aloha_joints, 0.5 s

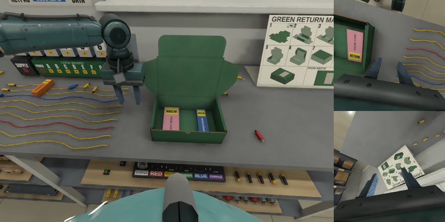R joints 138 59 -103 88 -94 103 -125, 488 -418 390, 43 -27 -86, 55 84 0, 65. L joints 105 35 -104 96 102 -84 59, 477 148 112, -1 0 -100, -1 100 0, 43. Torso joints 254. Base. Head 3 46. Camera 110 5 444, 70 4 -71, 6 -100 0
[1.829, 0.615, -1.821, 1.678, 1.775, -1.459, 1.035, 0.39, 2.405, 1.031, -1.795, 1.538, -1.637, 1.802, -2.177, 0.59, 0.254, 0.000, 0.000, 0.000, 0.060, 0.796]

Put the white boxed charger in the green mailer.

[1.828, 0.615, -1.821, 1.677, 1.775, -1.459, 1.035, 0.39, 2.405, 1.031, -1.795, 1.537, -1.637, 1.802, -2.177, 0.59, 0.254, 0.002, -0.018, 0.114, 0.059, 0.795]
